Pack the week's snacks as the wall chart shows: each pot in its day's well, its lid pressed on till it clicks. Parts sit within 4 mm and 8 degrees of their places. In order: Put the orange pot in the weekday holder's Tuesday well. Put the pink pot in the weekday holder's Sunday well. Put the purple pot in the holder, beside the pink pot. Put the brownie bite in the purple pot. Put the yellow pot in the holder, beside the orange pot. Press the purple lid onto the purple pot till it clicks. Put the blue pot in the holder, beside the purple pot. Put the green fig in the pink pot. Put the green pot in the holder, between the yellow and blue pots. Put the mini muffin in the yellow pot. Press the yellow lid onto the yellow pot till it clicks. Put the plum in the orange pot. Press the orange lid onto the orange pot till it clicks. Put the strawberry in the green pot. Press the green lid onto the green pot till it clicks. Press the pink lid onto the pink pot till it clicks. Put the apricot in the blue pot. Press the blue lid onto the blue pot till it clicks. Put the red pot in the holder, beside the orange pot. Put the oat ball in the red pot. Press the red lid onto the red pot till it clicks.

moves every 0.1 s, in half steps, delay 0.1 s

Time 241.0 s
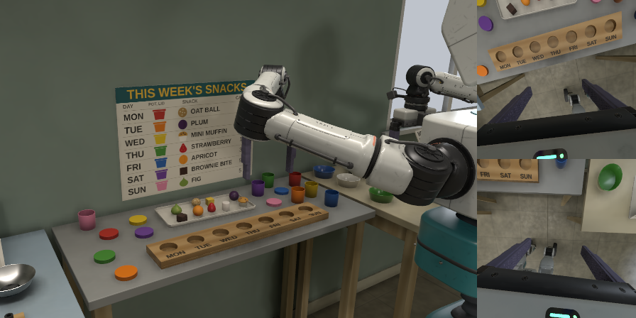C517 R634600552500600500589500546128e707550556 L526599523500600500589500546128e514543450

hold
B503500502
B511500507
B522500514
B533501520
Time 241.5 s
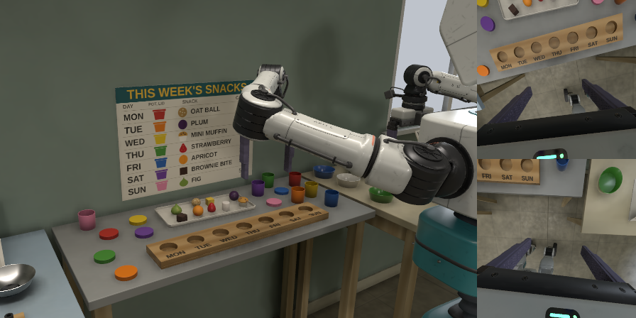C517 R631599554500600500588500547128e705550558 L524599524500600500588500547128e513543450

B542501526
L497502499 B550501531
B556502536
B561502539
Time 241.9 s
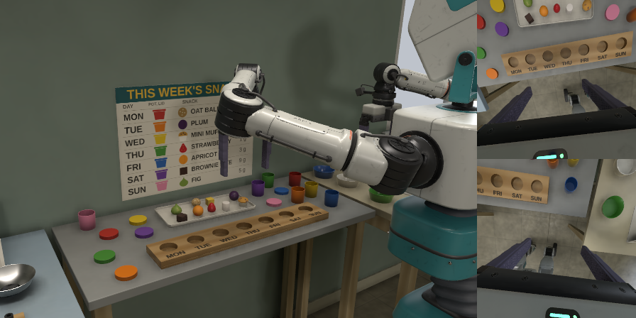C517 R612600570500600500584500554128e687550578 L507599530500600500584500555128e504543455

R496500501 B564502540
B565502540
B564503540
B561503539
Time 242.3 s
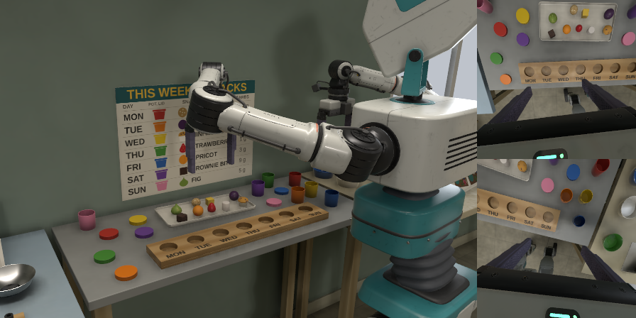C517 R581600589500600500576500564128e655550607 L482599537500600500576500565128e489543462

B557502536
R502500499 B550501532
B542501527
B533501521
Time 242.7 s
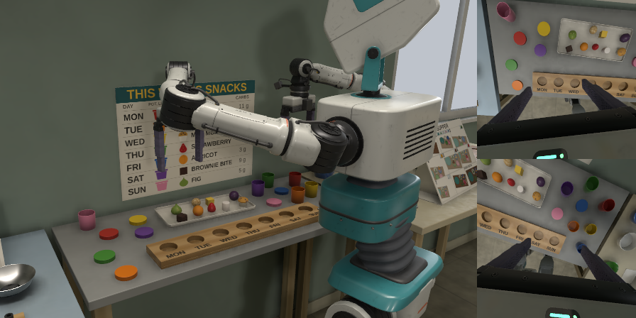C517 R553600603500600500569500572128e623550629 L461600540500600500569500572128e475543466

B524501515
L503498501 B513500508
hold
R504498499
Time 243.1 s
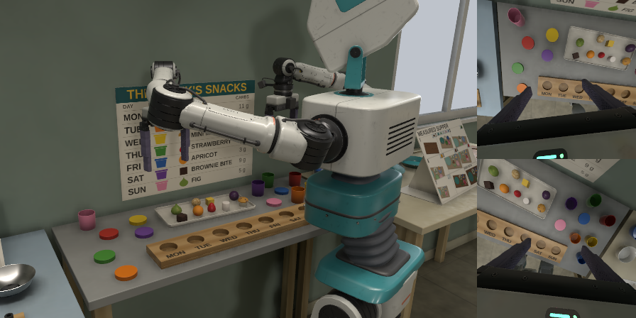C517 R542600607501600500566500575128e609550637 L452600541500600500566500575128e468543468

hold
hold
hold
hold
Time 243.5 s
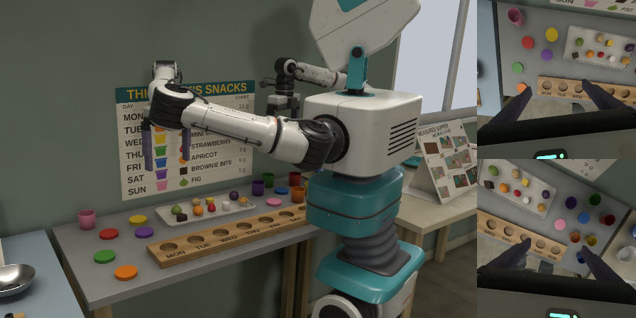C517 R543600607500600500566500575128e610550637 L453599541500600500566500575128e468543468

hold
R503506501499500498500 L489506502501500502500
R505512504498502497500 L476516507503498505460
R509522506495504496500 L455528511507496507460
R513532508494506494460 L435538517509494510460
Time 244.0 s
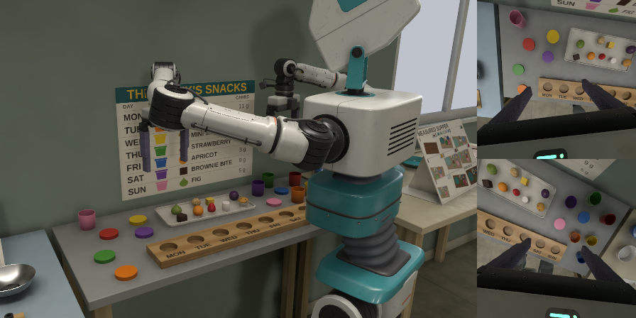C517 R544601607501600499567500574128e610551637 L451601542498600501566500575128e468544468

R519546511491508490460 L419548523513492515500
R524556515488508486460 L411554526515490519500
R526558517486510486500 L409554525516490520460
R527560518484512487460 L409554525517490522473
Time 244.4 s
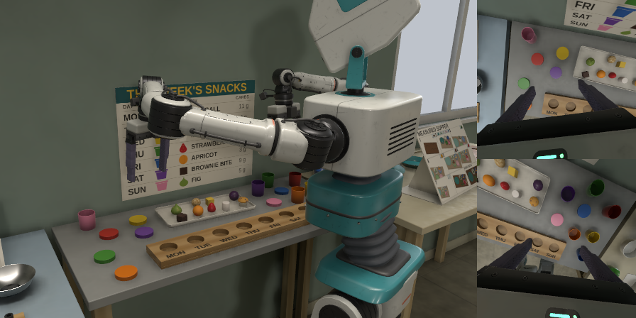C517 R548611610509599492571500571111e612556638 L434611546488599509561500579099e467549469

R528560517484512487500 L409554525517490525500
R530558516484510487500 L409552525516490523500
R531556518484510487500 L407552526516490523500e498526518
R529556519484512487500 L407554526516490523500
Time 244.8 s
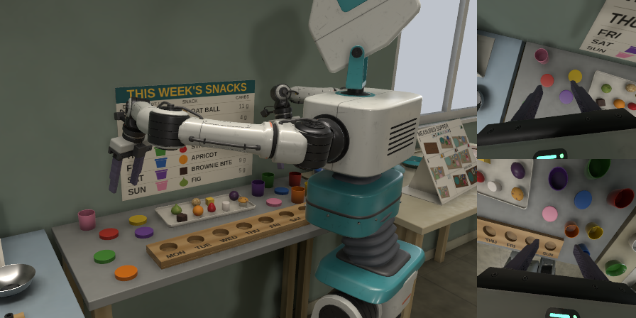C517 R554624613518596478577500564087e616564639 L414623551471594519555500584072e466556471

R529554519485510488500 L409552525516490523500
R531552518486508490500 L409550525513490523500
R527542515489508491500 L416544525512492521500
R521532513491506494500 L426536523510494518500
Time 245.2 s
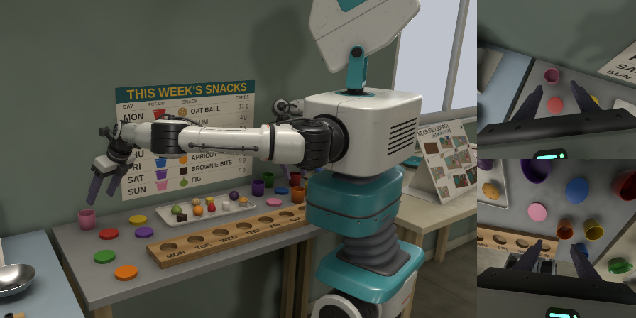C517 R561636618524591465581500558071e619570639 L393635556455586524548500588072e466563479

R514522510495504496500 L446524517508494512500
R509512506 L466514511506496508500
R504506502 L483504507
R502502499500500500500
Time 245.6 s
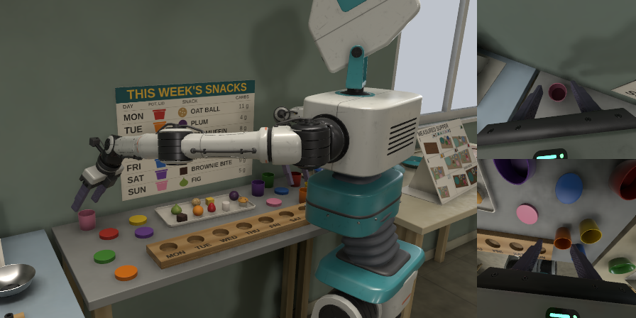C517 R564641620526588460583500555071e620572639 L381641559447580527545500589072e468570488

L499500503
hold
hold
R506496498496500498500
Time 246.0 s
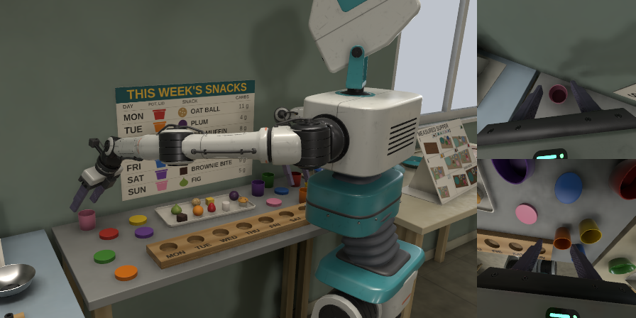C517 R564641620526588460583500555071e621573639 L380641559446580527545500589072e468571488

R514492493492500496500
R524492489488500493500
R532496486486500490500e506496501
R528502488486500490500e503498501
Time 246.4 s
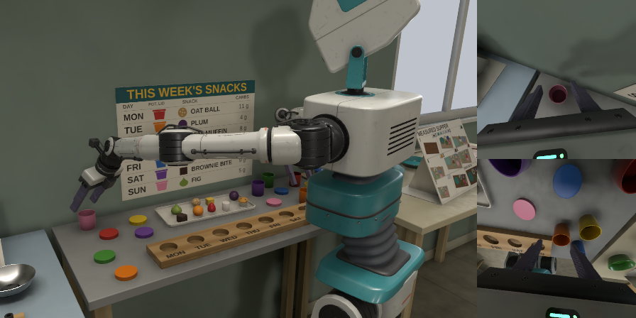C517 R567640618529585455583500555071e622573639 L380641559446580527545500589072e468571488

R518506490491500494500e502508499
R508506494495500496500
hold
R500500500500500500500
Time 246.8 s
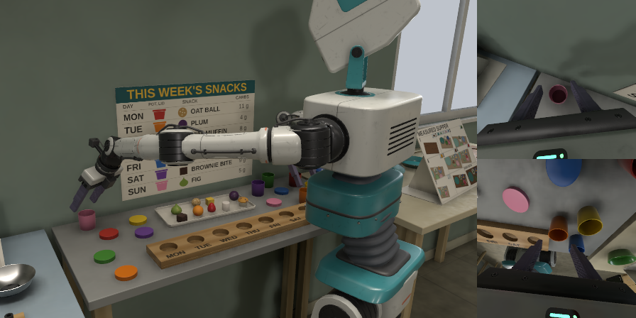C517 R572641616533580449583500555071e622574639 L380641559446580527545500590072e468571488

hold
hold
R498508501 L500508500
R498518501 L500520500
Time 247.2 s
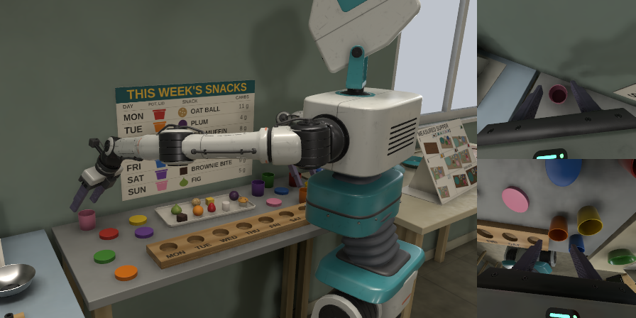C517 R572641616533580449583500555071e622574639 L380641559446580527545500590072e468571488

R500534500 L500534500
R500544500 L502542499
R500538500 L500536500
R500524500 L501524502
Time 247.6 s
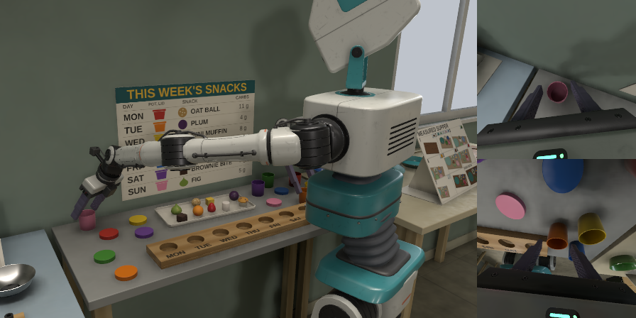C517 R572649616534579449583500555071e621576638 L380649559446580527545500590072e469574490

R501510502 L500512500
hold
R500500500
R500500500500500500475 L500500500500500500475
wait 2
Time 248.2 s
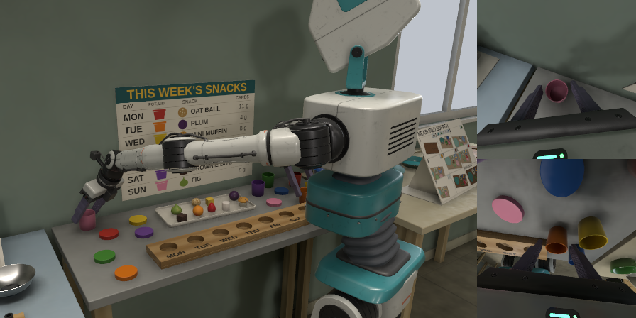C517 R572651617533580449583500555071e621578638 L380651559446580527545500589072e469576491

hold
hold
hold
R500498500 L500498500
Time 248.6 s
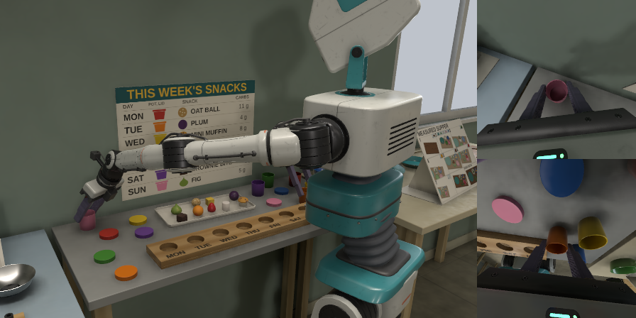C517 R572651617533579449583500555051e620578638 L380651559446580527545500589052e469576491

R499486498500500500494 L500490500500500500494
R495470496 L501480497
R483450485500504500500 L506464491
R465436470500510500500 L510448483
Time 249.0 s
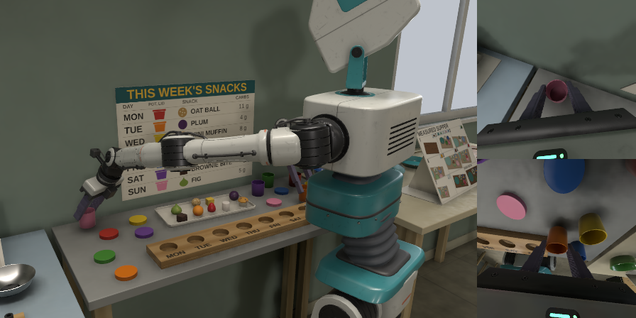C517 R571646616533580449584500555051e621577638 L381648559446580527545500590052e469575490

R442446450500518500500 L520444465500494500500
R424464433500526500500e468490500 L532450447500490500500
R415484427498530501500e460494498 L540464434499488498500
R412494427498532501500 L543476428499488498500
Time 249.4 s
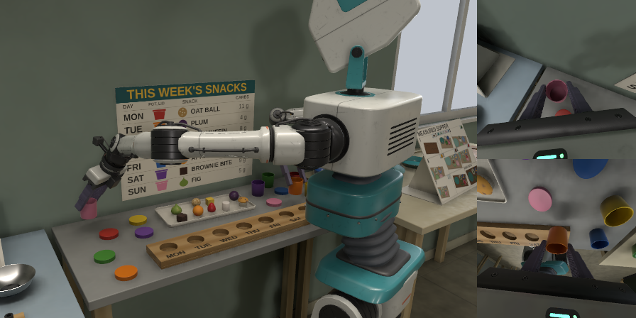C517 R557636604525580445591500541051e616573638 L386636550444579524540500592052e466566476

R413500424498534501500 L546486425499488498500
R413500424498536501500 L547492423501486497500
R413500424500536500500 L547494423501484497500
R411500425501536502500 L547494423499484498500e516490431
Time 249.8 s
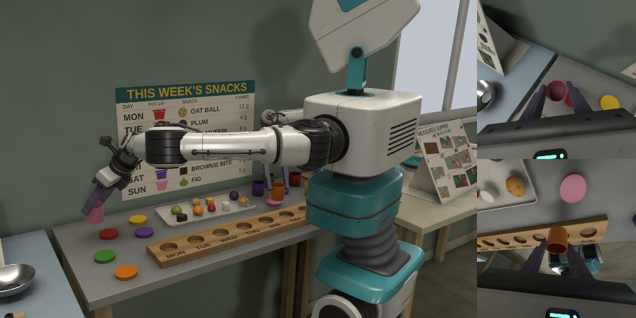C517 R538636587511580440599499517051e606575637 L397633533442579519530500595052e467562457

R411502425499536503500 L546494421499486498500e521490431
R412502427499536503500 L546494421499486498500
R412500427499536503500e449498481 L547494423499484498500
R412500427501536502500 L545494424500484500500
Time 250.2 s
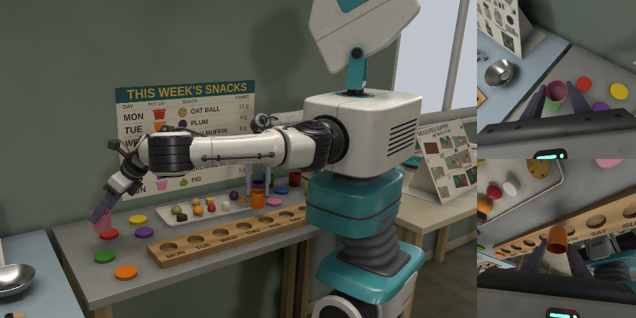C517 R519636570495580440599499490051e596577633 L407631517441580512520500598052e472560441

R412500427501536502500 L546494421500484500500
R412500427499536503500 L546494421499484498500
R413502428499536503500 L544496422497486499500
R412502429501534502500 L545498424497486499500
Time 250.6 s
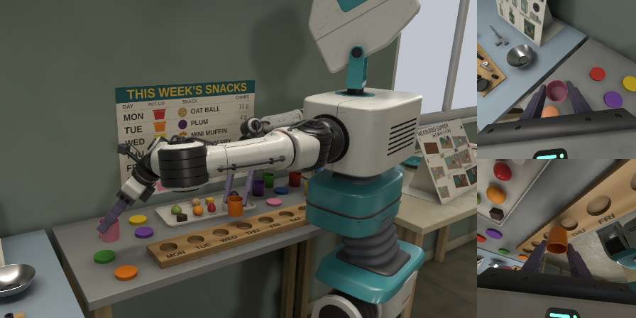C517 R500636553479580443593499464051e583576627 L418630500439579505508499600052e480562427

R413504428501532502500 L547502423499486498500
R414508430501532502500 L545504424499486498500
R420512435501528502500 L539506433500488500500
R429514444502524503500 L531508446500492500500
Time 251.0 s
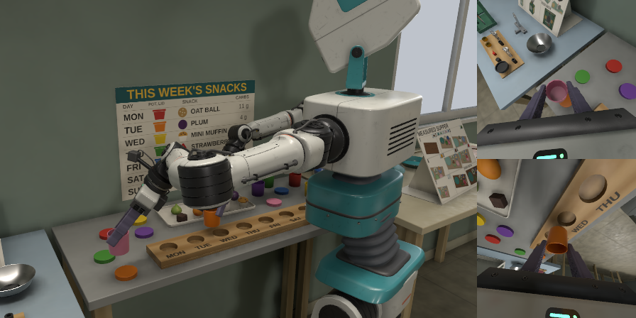C517 R482637536467580450582499443051e567574615 L428630483439579499498500600052e490564415

R447514461501518504500 L522508461499494498500
R467510476499512503500 L514506478499496498500
R486506493 L506504491
R496502501
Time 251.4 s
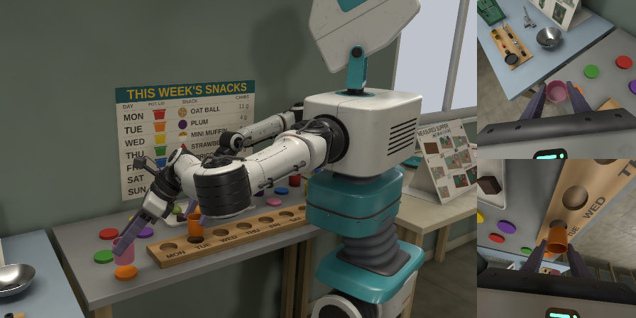C517 R472639528460580454575499434051e559574604 L433631476440580496494500600052e498565409

hold
hold
R500508500
R500516500
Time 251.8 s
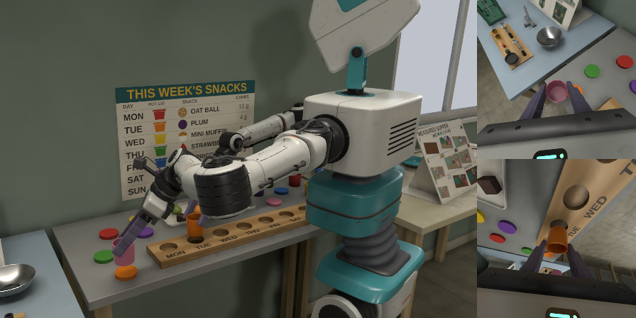C517 R472640528460579455575500434051e559574603 L433632476440580496494500600052e498565408

R500524500
R500528500
R502526499
R500522500
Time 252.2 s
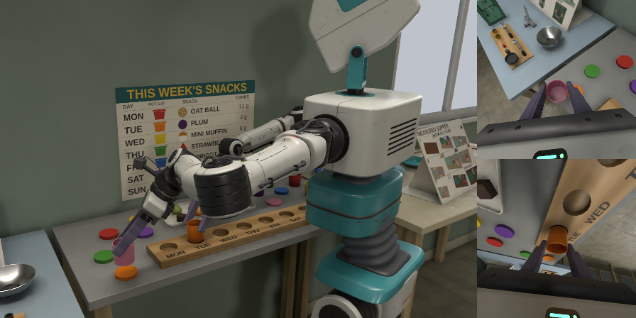C517 R472645528460579454575500434051e559577603 L433632476440580496494500600052e498565408

R500520500
R500516500500500500520
hold
hold
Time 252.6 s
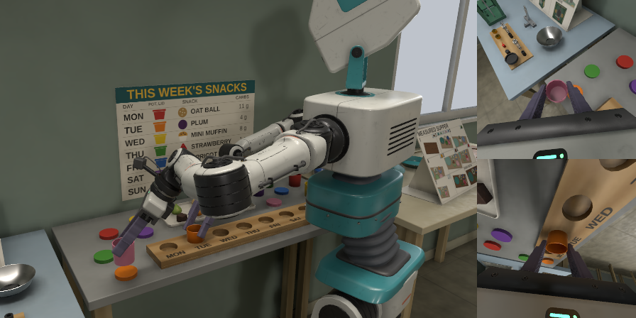C517 R472649528460579454575500434051e559579602 L433632476440580496494500600052e498565408

hold
hold
hold
hold
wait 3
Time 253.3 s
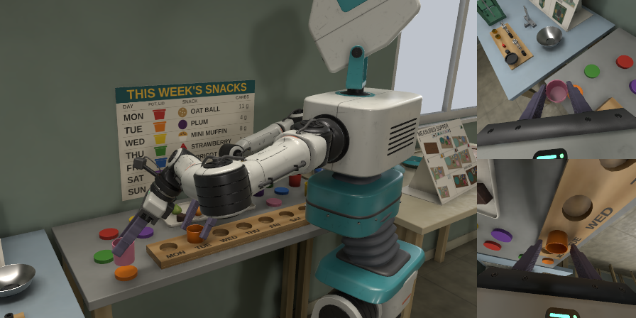C517 R472649528460580455575500434071e559579602 L433632476440580496494500600052e498565408

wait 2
R500488500 L513500508499500496500
R501474502e495476503 L525500519501502490500
R506452508502498499500e502464513 L542500537501504480500
R512438521503496498500 L558502550501504473500
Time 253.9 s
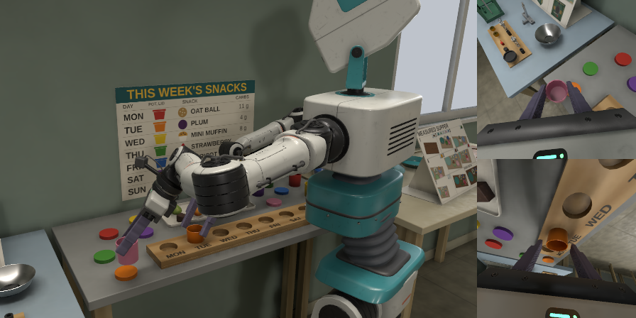C517 R472646529460580455575500434071e559577603 L435632478443582497495500600052e497565409

R525452551507494496500 L569502560499504467500
R538476578509490492500 L573504562500506464500
R547492591511488488500 L569502560500510464500
R548500593512486489500 L563502554501514466500
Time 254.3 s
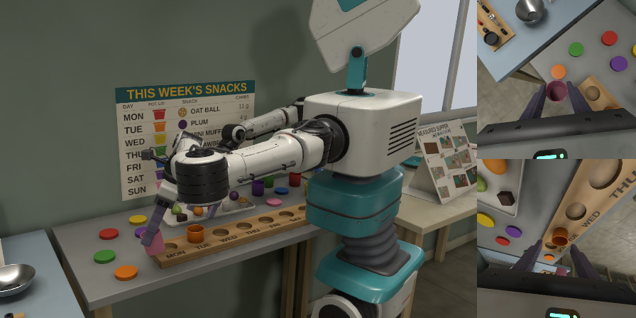C517 R477636539464583457578501437071e563570610 L450632490463593499498501600052e488563417

R549504595512486489500 L556502547499520469500
R550506596514486488500 L551502543498526472500
R549506595515486490500 L547502541497528473500
R549504595515486490500 L546502539496528476500
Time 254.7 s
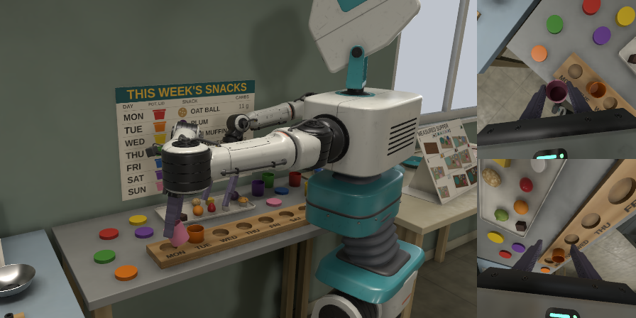C517 R488636560475589462584500445071e571567619 L462633501486599502514500599052e481562426

R549504597517486489500 L551502543496532483500
R549504597517486489500 L556502547497534492500
R549504595518486490500 L560502549498536497500e475472556
R548504596516486492500e532482519 L560502549500538500500
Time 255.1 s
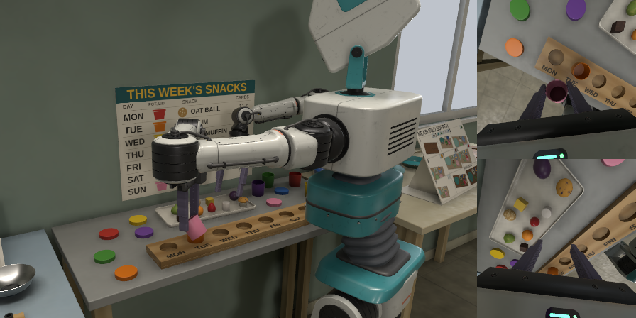C517 R498637582485595471589500455071e579565626 L473633511499600500537500593052e474561436

R548504596516486492500e531478518 L558500550502538499500
R549504595516486492500e531486518 L560502549502538499500
R549504595517486493500e533488517 L558502550502536499500
R550506596517486493500 L559502552502536499500
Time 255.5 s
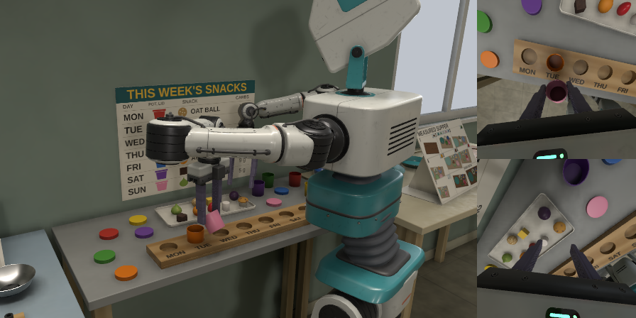C517 R509638603493598482594500465071e586561630 L486633522500600500562500578052e469555450

R548506596517486493500 L560502549500538500500
R546504594516488494500 L557500549500538500500
R544512586514490496500 L557502549502538499500
R539514575512492497500 L558502550502538499500e503492580
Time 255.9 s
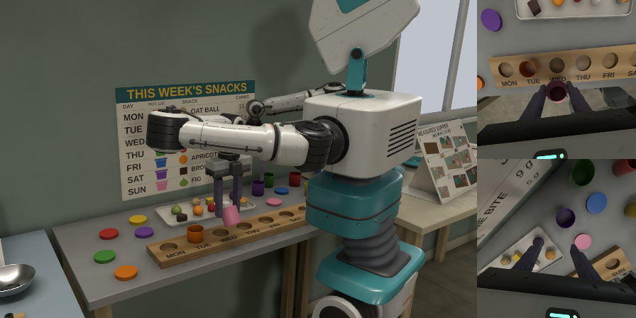C517 R519639624498600493597500475071e594560634 L499634534499600500582501557052e466555467

R527512551508494497500 L558502550500538500500
R516508530504496499500 L558502550500536500500
R507506514 L558502547501536497500
L558502547502538499500
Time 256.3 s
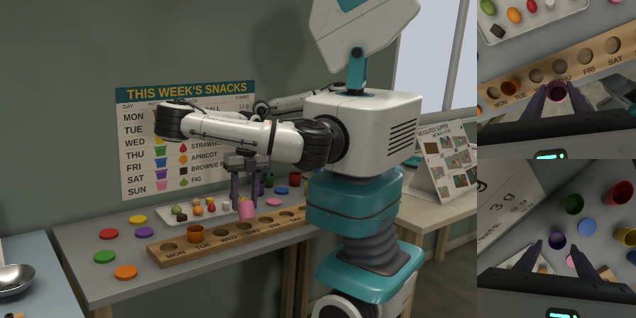C517 R525642637500600499598500480071e599560636 L512634545499600500595501531052e468554486

R500500500502500499500 L558502550502538499500
L559502552502538499500
L561502551503536501500e534498571
L557502549507534500500e533498560
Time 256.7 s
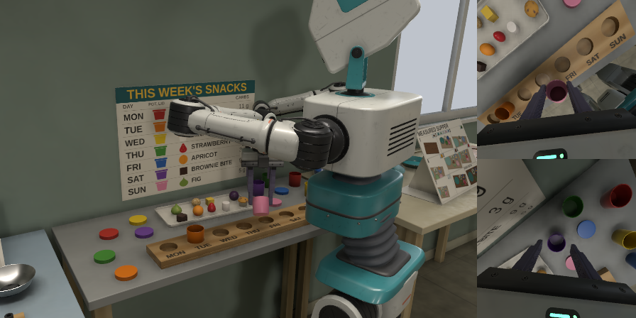C517 R525642638500600500598500480071e599560636 L525635556500600500600500502052e473555503

L552500545515532497500
L547500541523530494500
L546502539526528492500
L548502540525526490500
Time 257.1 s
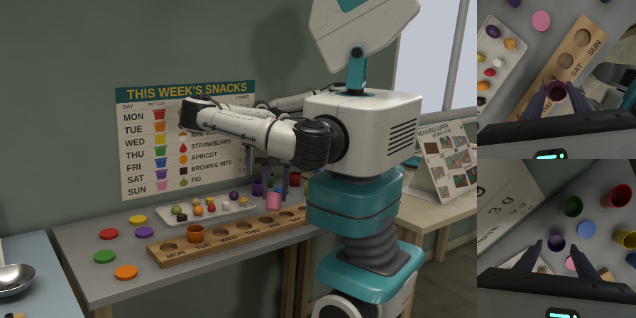C517 R525642638500600500598500480071e599560636 L536635567502599510597500477052e478556513

L555502545527522489500
L561504551531516489500
L567506556533512485500
L572508560535508484500
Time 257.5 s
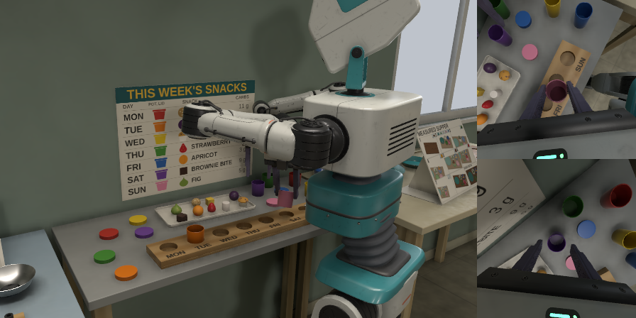C517 R525642637500600500598500480071e599560636 L548636577512595529592500461052e479561515

L569512560533504485500
L563514554529504485500
L547512541521504488500
L528510524513502494500
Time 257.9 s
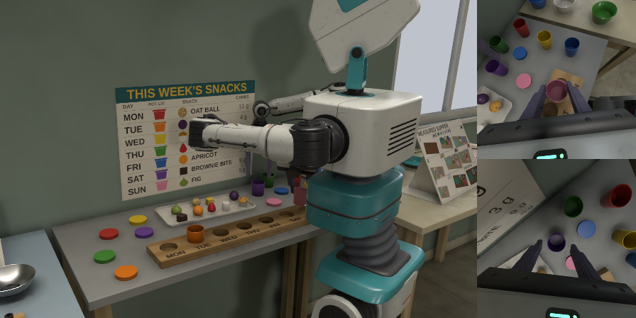C517 R525642638500600500598500480071e599560636 L563638590524583550590500456052e483571519

L512506511505500497500
hold
hold
hold
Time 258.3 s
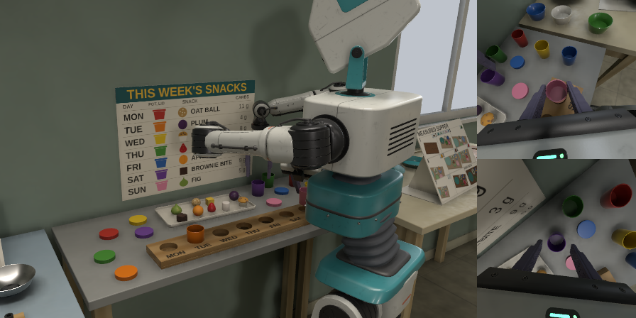C517 R525642637500600500598500480071e599560636 L567640593527580554589500455052e484575520

R500504500 L500506500
R500510500 L500514500
R500522500 L500524500
R500530500 L499530498
